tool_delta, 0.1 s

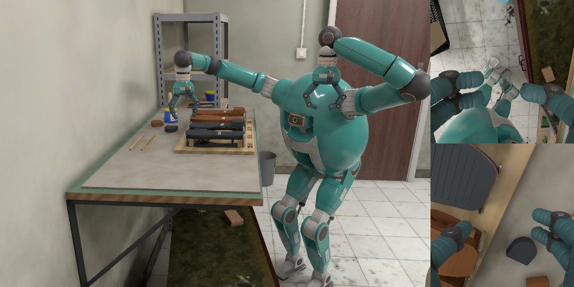R -136 353 1414, 0 100 -1, -93 -1 -36, 66, tips 0 -42 146, 12 41 146, -12 40 146. L 366 267 1127, 0 100 0, -98 0 20, 35, tips 0 27 130, 12 -26 131, -12 -26 131. Base. Camera 466, 0 33 95, 100 1 0

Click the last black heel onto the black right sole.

R462512511500500522501t500500500i500501500m500500500 L500500500t500500500i500501500m500501500 B500500500
